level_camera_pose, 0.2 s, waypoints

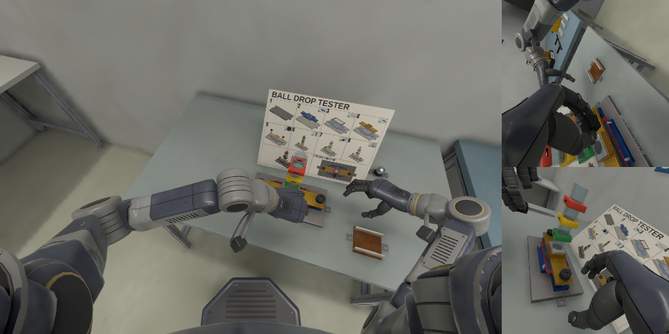R 323 598 269, -36 93 11, -56 -31 77, 64, tips 15 7 125, 24 86 126, 6 86 126, -10 41 66, -22 39 59. L 100 551 226, 13 90 42, -96 0 29, 19, tips 15 -29 124, 23 -63 125, 6 -63 126, -10 -43 56, -22 -42 51. Base. Head 0 56. Camera 735, 0 83 56, 100 0 0
R581649317464593511444469577064t500500500i500500500m500500500r500500500l500500500 L525638307513590542404500529019t500500500i500500500m500500500r500500500l500500500 B500500500 E500500

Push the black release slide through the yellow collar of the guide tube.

R581649317465593510443470576064t500499500r500499501 L525638308512590542404500528004t500484496i499508498m499509497l501501500 E502499
